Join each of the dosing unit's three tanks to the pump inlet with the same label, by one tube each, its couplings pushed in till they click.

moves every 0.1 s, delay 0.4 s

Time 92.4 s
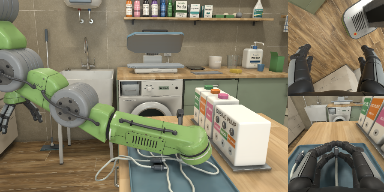C515 R526589450492535594600501508000t518495645i518505645m482513646r482488646e456547401 L377594486500600500442500419126t518574647i518426647m482426647r482574647e326558435

R505493533501520500500
R506494526501520499500
R507495519501520499500
R508495514501520500500
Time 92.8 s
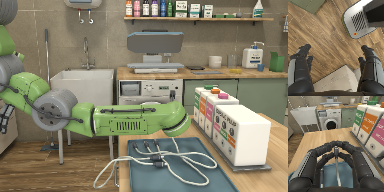C515 R525580467511535593599500488000t518495645i518505645m482513646r482488646e441553408 L377594486500600500442500419126t518574647i518426647m482426647r482574647e326558435

R509496508500520500500
R510496503500520499500
R509497498500520499500
R509498493500520499500
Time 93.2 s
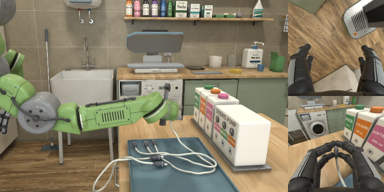C515 R529577479537534586592500461000t518495645i518505645m482513646r482488646e430556412 L377594486500600500442500419126t518574647i518426647m482426647r482574647e326558435

R508499488500520500500
R507499484500520500500
R506500480500520500500
R505501477500520499500
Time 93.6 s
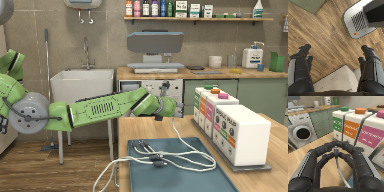C515 R534576481560535572577500436000t518495645i518505645m482513646r482488646e423556413 L377594486500600500442500419126t518574647i518426647m482426647r482574647e326558435

R504501473500520499500e491500498
R503502471500519500500
R501505467500520500500
R500507466499520500500
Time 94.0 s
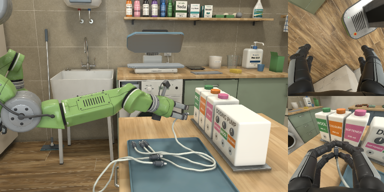C515 R538576474577535553556501417000t518495645i518505645m482513646r482488646e418555412 L377594486500600500442500419126t518574647i518426647m482426647r482574647e326558435

R504515470499517500500
R509521476500513499500
R510521485500508500500
R508514494
